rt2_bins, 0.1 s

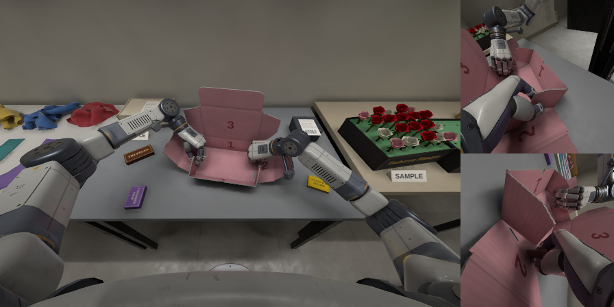R 555 -111 21, 46 -5 -89, 4 100 -3, 0, tips 16 39 124, 21 52 126, 4 49 124, -12 47 121, -28 49 109. L 513 141 53, -34 3 -94, 23 97 -5, 0, tips 18 -42 123, 22 -53 126, 9 -53 125, -12 -44 120, -28 -49 109. Base. Head 0 50. Camera 122 1 564, 65 0 -76, 0 -100 0

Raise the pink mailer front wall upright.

0 128 128 128 128 128 128 254 128 128 128 128 128 128 128 128 128 128 128 128 128 128 128 130 128 124 128 128 128 255 127 129 128 128 128 128 128 128 127 129 130 127 128 128 128 128 128 128 128 128
